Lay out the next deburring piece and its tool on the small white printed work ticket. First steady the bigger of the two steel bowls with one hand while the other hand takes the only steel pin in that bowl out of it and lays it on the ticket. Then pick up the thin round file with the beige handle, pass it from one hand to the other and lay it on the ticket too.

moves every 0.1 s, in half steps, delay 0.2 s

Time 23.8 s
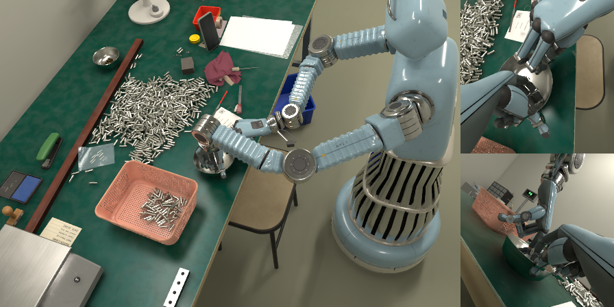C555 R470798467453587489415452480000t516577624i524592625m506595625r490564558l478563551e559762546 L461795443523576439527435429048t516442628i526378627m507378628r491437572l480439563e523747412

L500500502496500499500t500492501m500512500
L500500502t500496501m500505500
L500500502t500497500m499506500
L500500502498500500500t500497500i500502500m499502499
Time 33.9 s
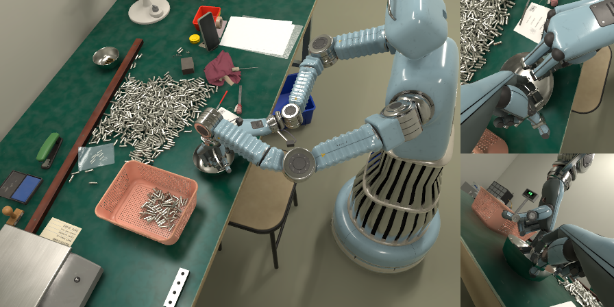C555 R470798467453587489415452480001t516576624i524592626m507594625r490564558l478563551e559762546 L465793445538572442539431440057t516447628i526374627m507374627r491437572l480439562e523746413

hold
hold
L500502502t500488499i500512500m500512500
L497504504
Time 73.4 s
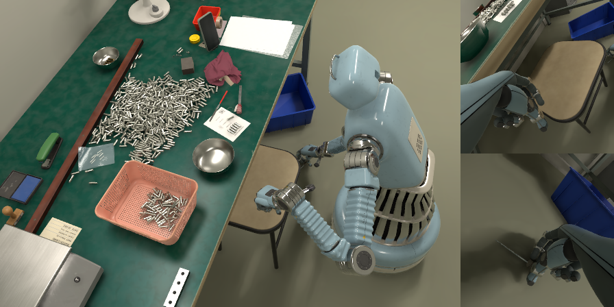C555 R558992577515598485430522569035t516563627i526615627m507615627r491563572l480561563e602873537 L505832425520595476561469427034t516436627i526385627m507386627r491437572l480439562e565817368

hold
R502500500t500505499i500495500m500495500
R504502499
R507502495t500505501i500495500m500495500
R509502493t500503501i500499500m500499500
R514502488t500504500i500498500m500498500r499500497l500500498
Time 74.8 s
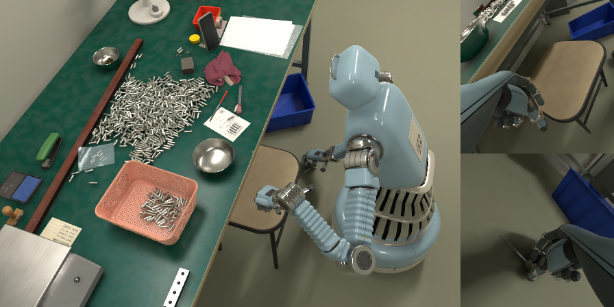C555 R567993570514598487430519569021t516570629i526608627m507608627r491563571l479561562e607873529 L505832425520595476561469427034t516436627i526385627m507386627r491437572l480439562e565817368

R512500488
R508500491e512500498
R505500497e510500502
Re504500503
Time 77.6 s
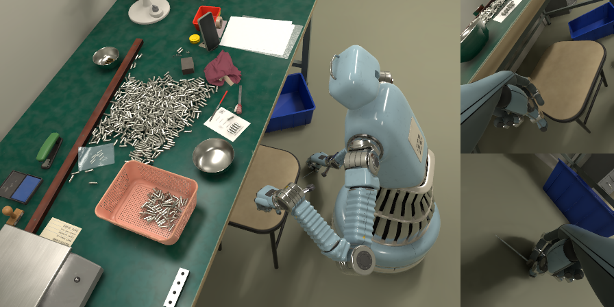C555 R570994567511598486440517578009t516578626i525604627m506603627r491562564l479561556e604873526 L505832425520595476561469427034t516436627i526385627m507386627r491437572l480439562e565817368

Rr500500497l500500497
Re513502506
Rr500501498l500501497
Re513502508
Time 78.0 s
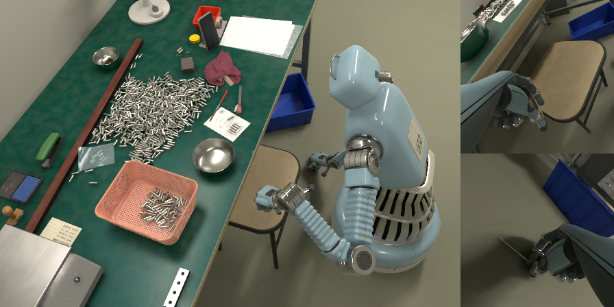C555 R570994567510598486440517578009t516578626i525604627m506603627r491561561l479561553e606873527 L505832425520595476561469427034t516436627i526385627m507386627r491437572l480439562e565817368

hold
Rr499502499e511502508
hold
Re511500510
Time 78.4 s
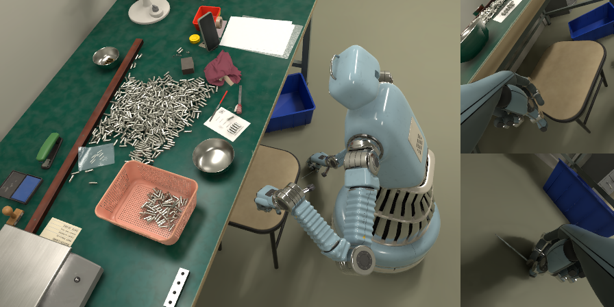C555 R570994566511598486440517578009t516578626i525604627m506603627r491562559l478562551e609873528 L505832425520595476561469427034t516436627i526385627m507386627r491437572l480439562e565817368

Rr500502499
R502500500500500500500e510500512
Re512502514
hold
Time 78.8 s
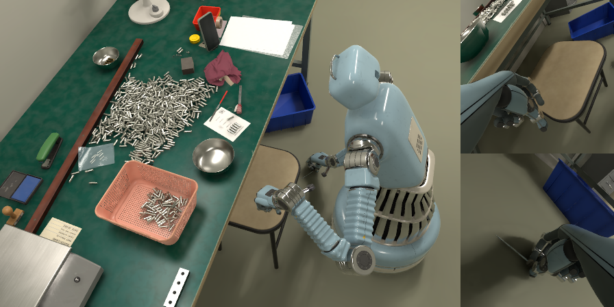C555 R570994566511598486440517578009t516578626i525604627m506603627r490564558l478562551e610873530 L505832425520595476561469427034t516436627i526385627m507386627r491437572l480439562e565817368

Re508500513
hold
Re507500517
hold
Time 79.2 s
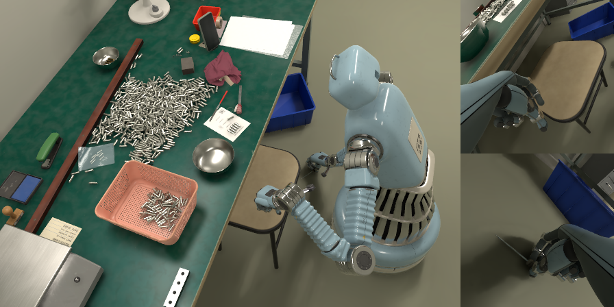C555 R570994567511599487440517578009t516578626i525604627m506603627r491565558l478562551e612873533 L505832425520595476561469427034t516436627i526385627m507386627r491437572l480439562e565817368

Re507500519
Re506500523
Re502498523
Re498498522
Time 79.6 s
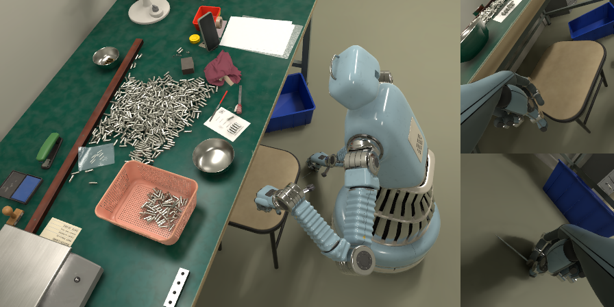C555 R570994567511599487440517578009t516578626i525604627m506603627r491565558l478562551e614873537 L505832425520595476561469427034t516436627i526385627m507386627r491437572l480439562e565817368

Re498498522
Re497498522
R500494500
R500482500e540496517
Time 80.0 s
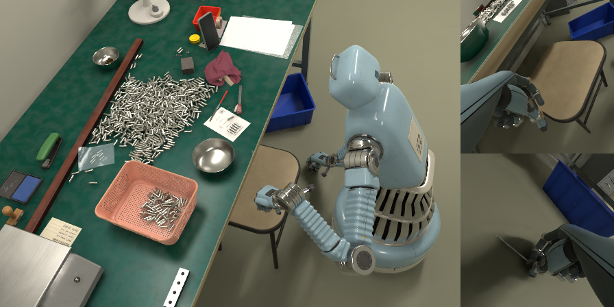C555 R570994567510599487440517578009t516578626i525604627m506603627r491565558l478562551e613873542 L505832425520595476561469427034t516436627i526385627m507386627r491437572l480439562e565817368

R500466500
R500448502
R499430506500498502500
R497416508499496504500
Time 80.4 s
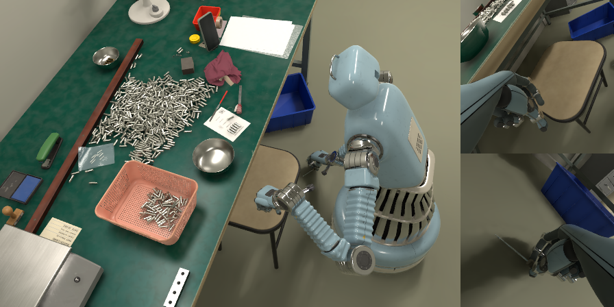C555 R570987567511598486440517578009t516578626i525604627m506603627r491565558l478562551e626871545 L505832425520595476561469427034t516436627i526385627m507386627r491437572l480439562e565817368

R496404512497496506500
R496396514495494505500
R495394515493490507500e561448573
R495394517492490509500e548440583
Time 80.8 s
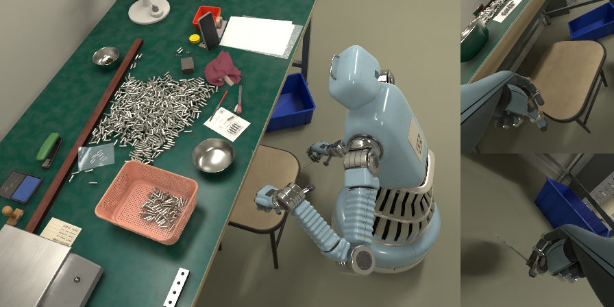C555 R569966569509598485437518576009t516578626i525604627m506603627r491565558l478562551e645863553 L505832425520595476561469427034t516436627i526385627m507386627r491437572l480439562e565817368

R495396519492490509500e541438575
R495396521493490507500e536436569
R493396521493490507500
R490394523492490509500
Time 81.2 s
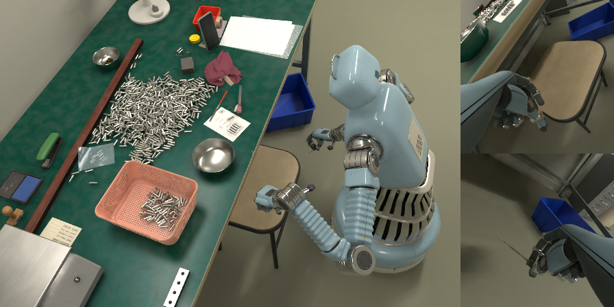C555 R568943572505598480430518570009t516578626i525604627m506603627r491565558l478562551e655849569 L505832425520595476561469427034t516436627i526385627m507386627r491437572l480439562e565817368

R490398525494490509500e505414582
R490408523495492507500e476400599
R493420521495494505500e454396598
R493434519497496504500e453408576
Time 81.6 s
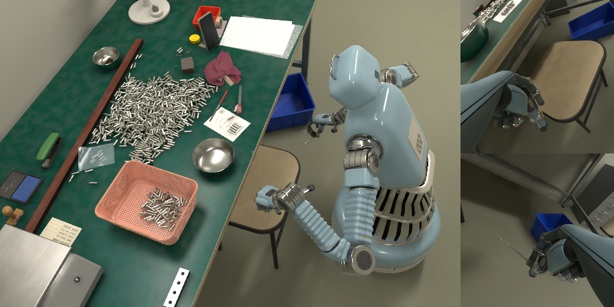C555 R566920576501597475425517563009t516578626i525604627m506603627r491565558l478562551e655830588 L505832425520595476561469427034t516436627i526385627m507386627r491437572l480439562e565817368

R494454513498498502500e468436546
R497478508e483470520
Re495492505
Rt501506498m500495498
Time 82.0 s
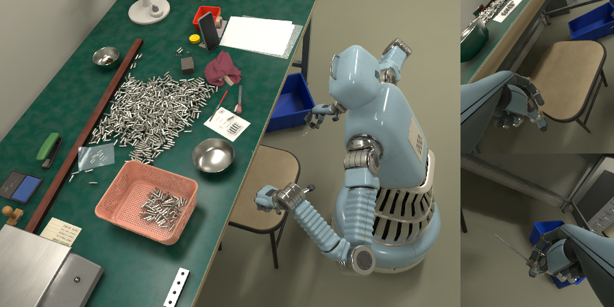C555 R565910579501596473423518562009t516578626i525604627m506603627r491565558l478562551e648816599 L505832425520595476561469427034t516436627i526385627m507386627r491437572l480439562e565817368

R498500500
R498498500 L502496500
R500490500e491486507 L502490500e502488498
R500478500502500502500e488472510 L502480500500500502500e505476497
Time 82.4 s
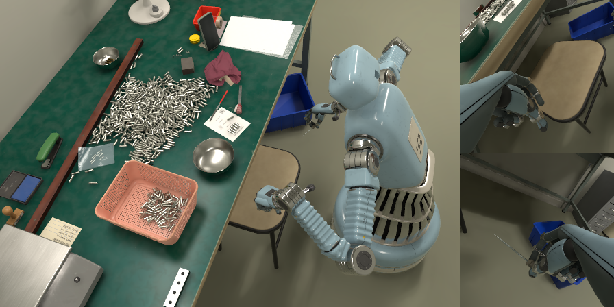C555 R565910579500596473423517561009t516578626i525604627m507603627r491565558l478562551e648816599 L505832425520595476561469427034t516436627i526385627m507386627r491437572l480439562e565817368

R498468502e491466507 L502470500e505466495
R498462502e491458509 L500462500e505458495
R500454500e484444512 L500452498502500500500e503452494
R500446500e475432516 L502446498e501446494
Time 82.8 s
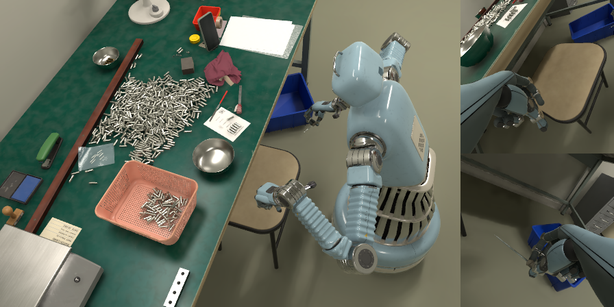C555 R565903579499597474423516562009t516578626i525604627m507603627r491565558l478562551e645808601 L505825425519595476561469427034t516436627i526385627m507386627r491437572l480439562e565810367

R500450500e475436514 L502448500e501448494
R500458500e480444509 L500458500500500502500e503452496
R500456500e480444509 L500458500e503452496
R500458500e481446507 L500458500e503454496
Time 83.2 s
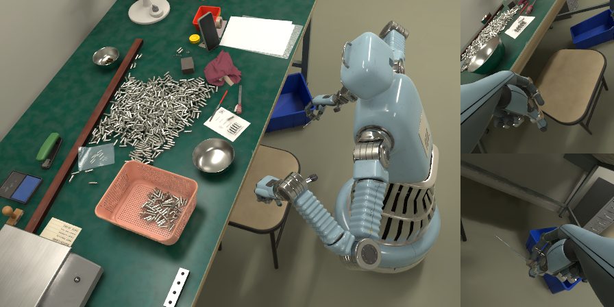C555 R565892579499597474423516562009t516578626i525604627m507603627r491565558l478562551e641795603 L505814425519595477561470427034t516436627i526385627m507386627r491437572l480439562e566798366

R500460498e481448505 L500460500e503454496
R500462500e483450503 L502460500e505454497
R500460502e483448503 L502460500e505454497
R500460500e484448501 L500462500e505454497
